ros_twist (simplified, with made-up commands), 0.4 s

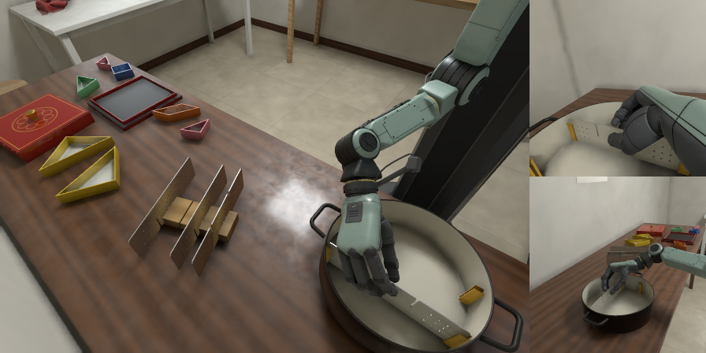R 537 275 77, -14 68 -72, 89 41 21, 14, tips 20 40 149, 28 73 150, 6 73 150, -16 73 145. Base. Camera 819 353 596, -28 -60 -75, -89 45 -3

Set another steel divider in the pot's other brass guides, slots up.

twist: {linear: {x: 0.038, y: -0.054, z: 0.157}, angular: {x: 0.02, y: 0.02, z: -0.24}}
gripper: {position: 0.014}
thumb: {thumb_x: 0.000, thumb_y: 0.000, thumb_z: 0.000}
index: {index_x: 0.000, index_y: -0.002, index_z: 0.000}
middle: {middle_x: 0.000, middle_y: 0.000, middle_z: 0.000}
ring: {ring_x: 0.000, ring_y: 0.000, ring_z: 0.000}
cmd_vel: {linear: {x: 0.000, y: 0.000}, angular: {z: 0.000}}
